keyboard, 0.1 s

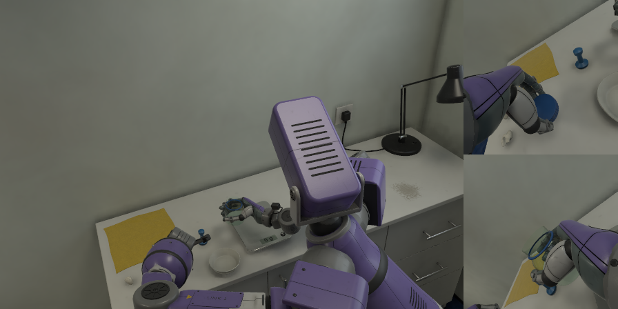R -93 958 1076, -97 12 -21, -22 -3 98, 30, tips 15 22 122, 20 73 124, 4 62 123, -12 68 120. L -244 1016 919, 1 100 3, 54 2 -84, 49, tips 15 -12 124, 24 -76 126, 6 -76 126, -10 -43 56. Camera 1078, -4 56 83, 100 7 0

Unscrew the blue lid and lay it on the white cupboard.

R> x15 L> a2 f12 e2 x15
